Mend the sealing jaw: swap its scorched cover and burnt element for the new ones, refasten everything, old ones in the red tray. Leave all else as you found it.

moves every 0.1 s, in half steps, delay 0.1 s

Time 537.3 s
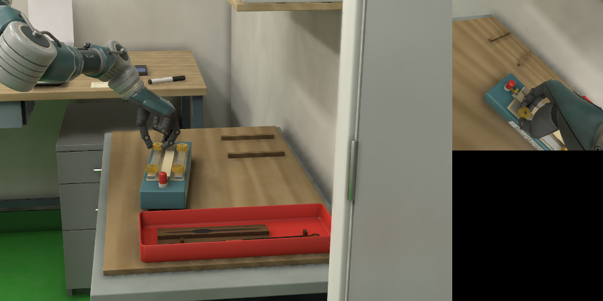C519 R460632659498600500599502510017t515529624i524561626m506561625r490543556l478542550e410565577

R495502503497612499500t500502500i500499500m500499500e533578586
R495500503496600501500t500499500i500501500m500501500
R495500503496558501500i500502500m500502500
Rt501498500i500502500m500502500
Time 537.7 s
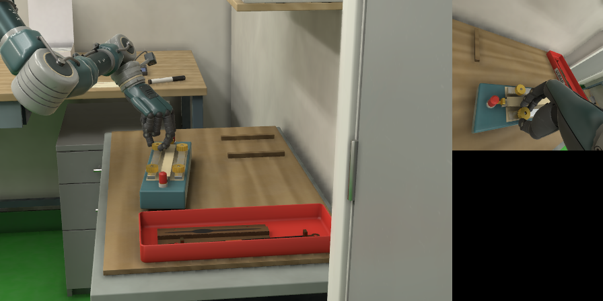C519 R460632659499600501581501441020t514528624i525562626m506563626r490543556l478542550e415580593

R494500502498502501500t501498500i500503500m500502500
R496500501t500494500i499509500m500508500r500499502l500499501
Rt500495500i499510499r501497503l501498505
Rt500497500i499509499r500498506l500499504
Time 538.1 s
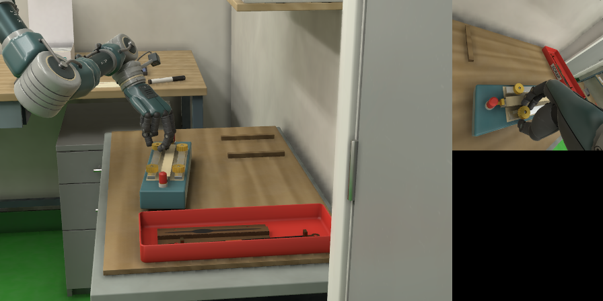C519 R460632658498600500579501439030t515524624i524569626m506569626r490542557l478541551e416582595

Ri499503499r500499504l500500504
R499498503500468500500i500499500r500500503l501499504
R499496503500424500500i500497500r500500502e484446436
R497494499500398500500r500500502l501499503
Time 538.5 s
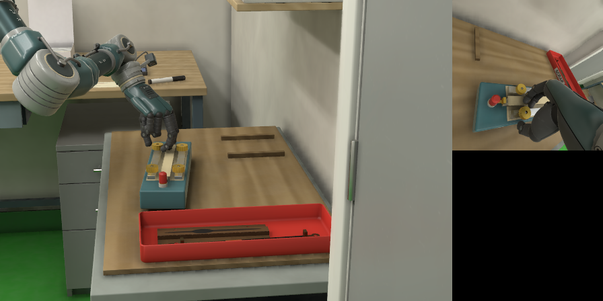C519 R460632659498600500588502452036t515522624i524573625m506572626r490540562l478540557e415581593

R496494498502390499500r500500502
R496496501503388501500r500500502
R497494502503390501500r500500502l500500501e479418442
R499496503503402501500
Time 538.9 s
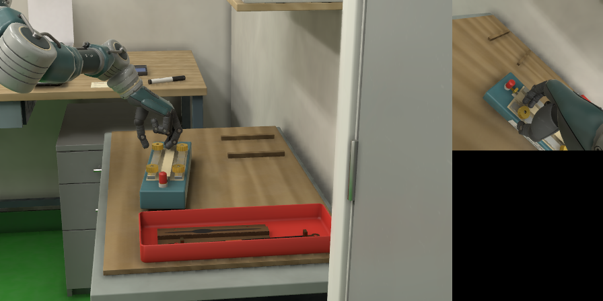C519 R460632658498600499596502528035t515522624i524572625m506572626r490540565l479539559e409566577

R499496503503416501500
R498496501503428501500
R500496500502438499500
R500498500502444499500
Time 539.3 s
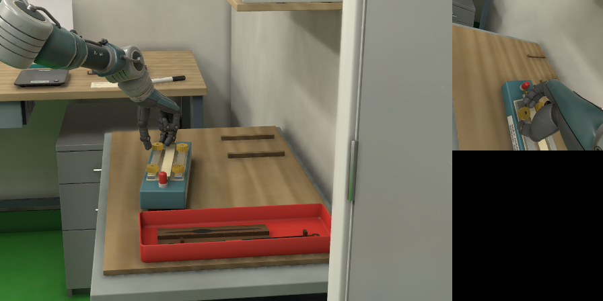C519 R460631659498600499564502577035t515522624i524572625m506572626r490540566l479539560e410554572

R498500501503446501500
R498498501500444500500
R498498501500440500500
R498500504500430500500
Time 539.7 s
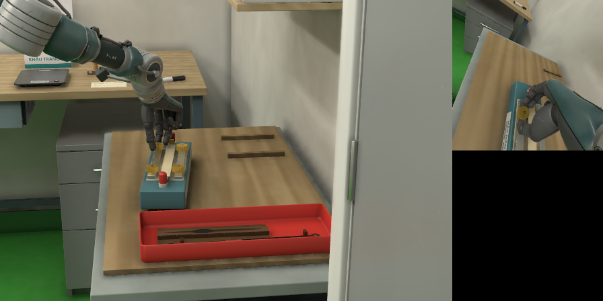C519 R460631658499600499529502596035t515522624i524572625m506572626r490540566l479539560e414549573

R498498504501414502500e530528531
R498498504501400502500
R498498504503392501500
R498498504503390501500
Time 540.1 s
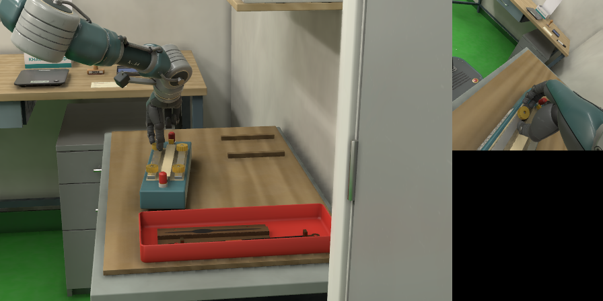C519 R460631658499600499465500594035t515522624i524572625m506572626r490540566l479539560e421553580

R497500502501388502500e564510575
R497502502500388500500t500503500i500497500m501495499
R498502501500388500500t500504500i500496500
R498504501498388501500i500496500m500495500e549498578
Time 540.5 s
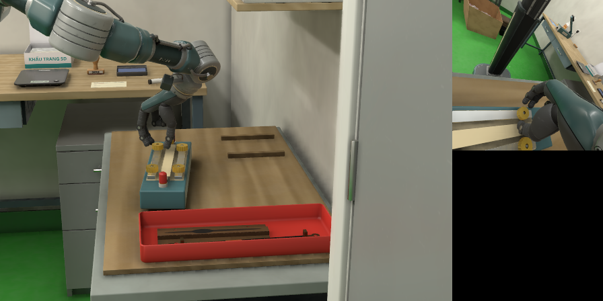C519 R460632658499600501408498540032t515523624i524570625m506569625r490540566l479539560e433556594

R498504501497388499500t500504500i500496500m500496500
R498502501499402498500i500496500m500496500
R497500499499442498500t500503500i500496500m500495500
Rt500503500i500501500m500495500
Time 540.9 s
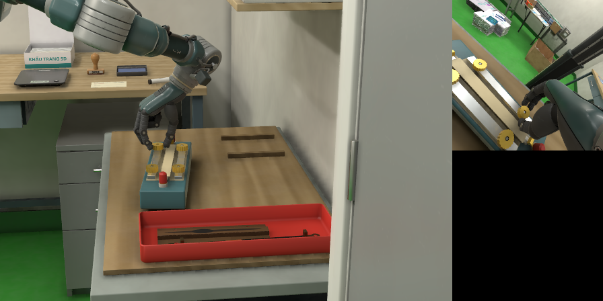C519 R460632659498600501405498468022t515528624i524566625m506564625r490540566l479539560e441555608

Rt500504500i500501500m499500500
Rt501502500i500499500m500499500
R498500501497512499500t501507498i500495499m500496498r500501499l500500499e502494499
R498500501497552499500t502513496i499492498m500492497r500500497l501500497
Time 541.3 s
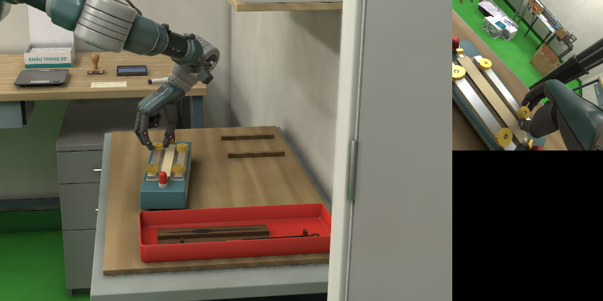C519 R460632658498600500406499466021t515529624i524565625m506563626r490540566l479539560e442555609

R498500501499592498500t502519494i499490497m500490496
R497500499502610499500r500500497l501500497e462510434
R497500499500612500500i498490497m500490496r500500497l501500497
R497500499499612498500t504518494r500500497
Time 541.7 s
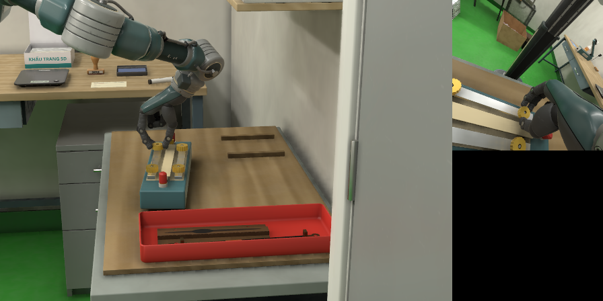C519 R460632658499600500404499530017t513530624i524563625m506561625r490540562l479539556e437556601

R497500499499612498500r500500497l500500498e440498422
R497500499499612498500r500501497l500500498
R497500499499610498500e438484431
R496500501499602498500t505518494m499490496r500501498l500501498
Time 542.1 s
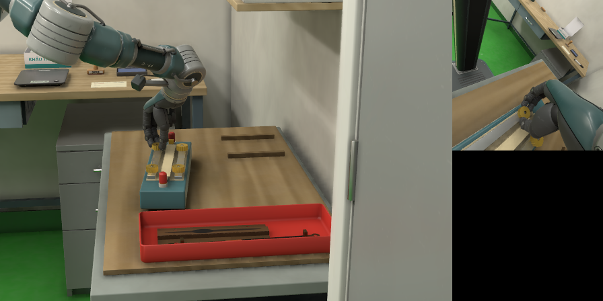C519 R460632658498600499456500590017t513530624i524563625m507561625r490540559l479539553e425555585

R496500501499594498500
R496500501499584498500
R494500502502576499500r499501499l500501499e464496474
R494500502500568500500e461518480
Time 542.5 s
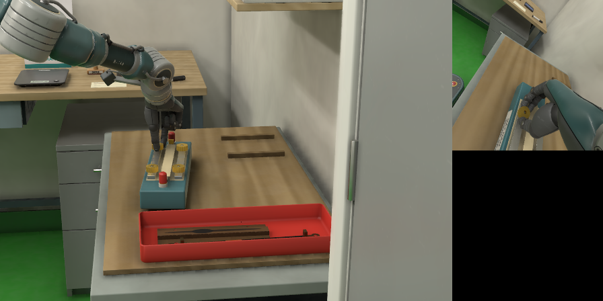C519 R460632658498600499519501598017t514531624i524563625m506561625r490541557l479540552e415552575

R494500502499560498500
R494500502499556498500r500502499l500501499
R495500503499554498500
R495500503497558499500
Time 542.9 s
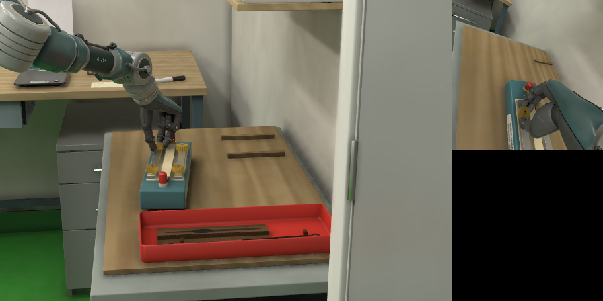C519 R460632658498600500559501581017t514531624i524563625m506561625r490543556l478542551e409555572

R495500503497566499500
R495500503499580498500
R495500503499596498500
R496500505499606498500
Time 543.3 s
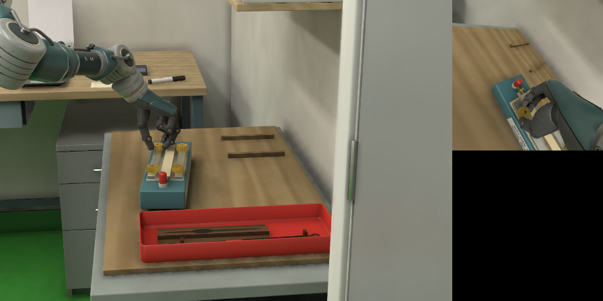C519 R460632658498600500592502540017t515531624i524563625m506561625r490543556l478542550e406563574

R496500505497610499500m500491496e522582570
R496500505497612499500t502508498i499496499m500496498
R498500504497612499500t500499500i500501500m499500500e528578594
R496498505497584499500m500501500
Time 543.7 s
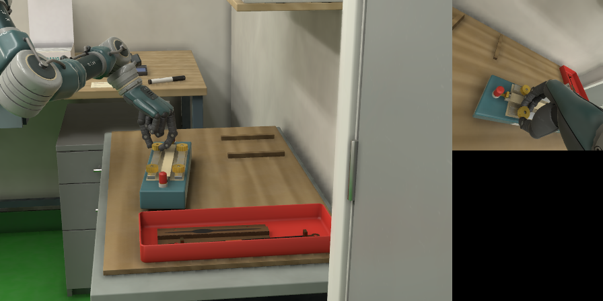C519 R460632658498600500593502463018t515530624i524564625m506561625r490543556l478542550e409580587

R496498505497540499500t500499500i500502500m500502500
Rt501498500i500502500m500502500
R497498502500502500500t501497500i500503500m500502500
Rt500494500i500506500m500508500r500499502l500499501
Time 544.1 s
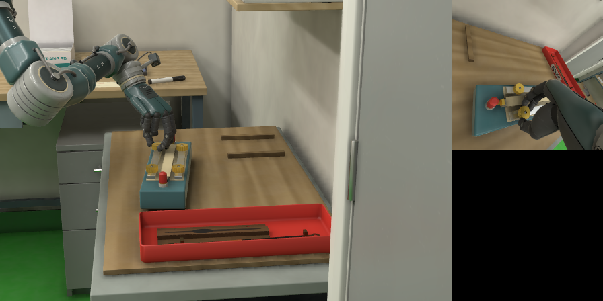C519 R460632659498600500579501439023t515528624i524566625m506564625r490543556l478542550e411587597

Ri500504500r500498506l501498505
R498500501t500497500m501505500r500498504l500498504
R498498501500480500500i500501500r500497504l501499506
R500498500500438500500r500498504
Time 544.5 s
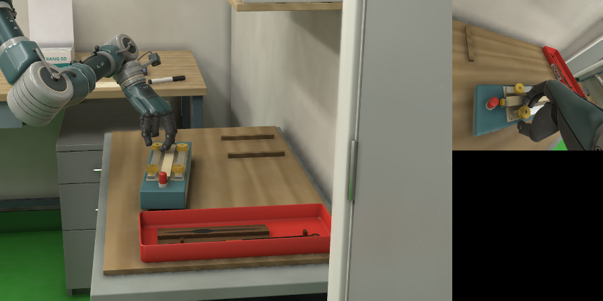C519 R460632659498600500579501439034t515523624i524571625m506572625r490541560l478540555e411587597

R500496500500402500500l501499504e481426412
R497496499502390499500l500500502
R496494501503388501500r500500502l500500501
R495496503501390502500r500501501
